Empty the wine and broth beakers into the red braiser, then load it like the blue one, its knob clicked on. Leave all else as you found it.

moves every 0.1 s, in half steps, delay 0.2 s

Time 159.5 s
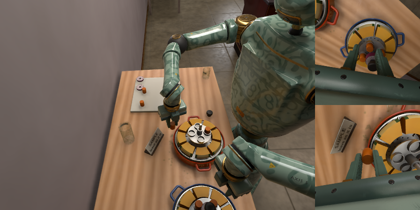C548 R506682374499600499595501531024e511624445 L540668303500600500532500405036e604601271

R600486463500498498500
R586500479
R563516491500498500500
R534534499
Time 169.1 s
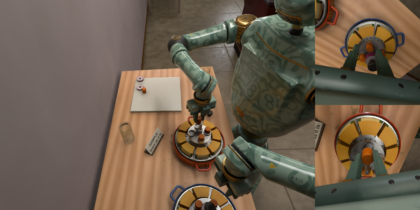C548 R531682381500600500594500533024e511628451 L540668303500600500532500405036e604601271

R500500502
hold
hold
hold
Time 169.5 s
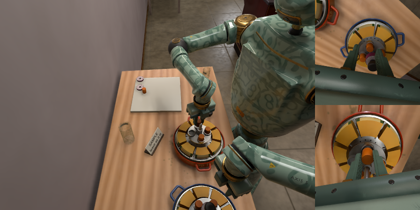C548 R531686381500600500594500533024e511631451 L540668303500600500532500405036e604601271

R500502500
R502506500498498500500
R502508500
R502510500
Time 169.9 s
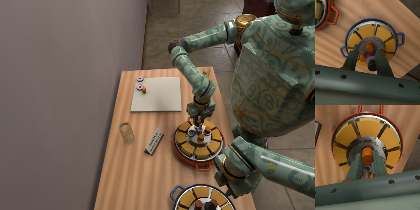C548 R531686381500600499594500533024e511631452 L540668303500600500532500405036e604601271

R500512500
R500512500
R500510500
R500510502
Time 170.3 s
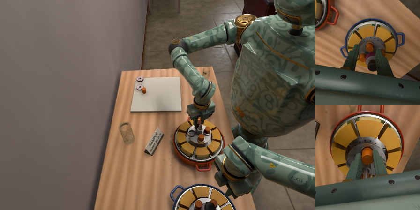C548 R531688381500600499594501534024e512633452 L540668303500600500532500405036e604601271

hold
R502502500
R500500500
hold
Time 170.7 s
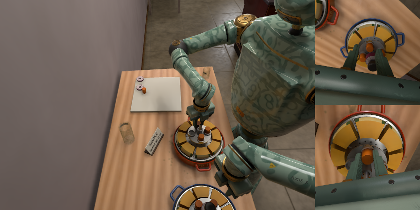C548 R531690381500600499594501534024e512634452 L540668303500600500532500405036e604601271

hold
hold
hold
hold
